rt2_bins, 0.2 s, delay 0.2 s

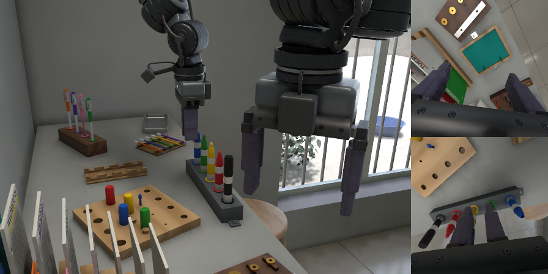R 108 -332 144, 0 1 -100, -79 -61 -1, 22. L 463 -13 239, 0 0 -100, 0 100 0, 94. Base. Camera 860 63 442, -85 -40 -34, -43 90 1

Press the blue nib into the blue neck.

0 161 117 115 128 127 147 195 128 128 128 128 128 128 0 128 128 128
